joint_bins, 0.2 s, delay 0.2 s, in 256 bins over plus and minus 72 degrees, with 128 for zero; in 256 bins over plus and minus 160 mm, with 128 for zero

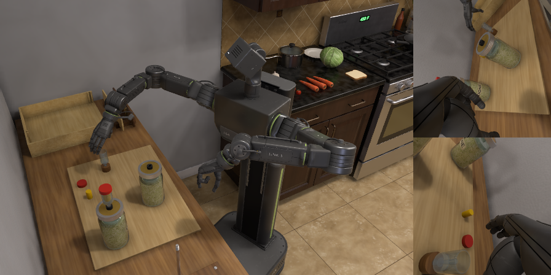R joints 129 88 -124 109 79 -55 -10, 499 -440 1056, 15 -29 -94, 89 46 0, 81, tips 13 -19 99, 17 98 98, 4 99 100, -11 99 97, -23 94 81. L joints 126 54 -109 121 100 -50 -9, 471 119 1143, 31 11 -95, -33 94 0, 24, tips 13 -14 104, 13 -65 106, 6 -36 62, -8 -34 55, -18 -33 50. Torso joints 737. Camera 1142 681 2004, -61 -52 -60, -65 76 1

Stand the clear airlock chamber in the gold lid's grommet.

128 128 128 128 128 128 128 196 128 131 129 127 126 129 129 112 107 129 103 102 132 93 111 128 128 128 128 128 128 128 77 128 128 128 128 128 128 128 128 128 128 128 128 128 128 128 128
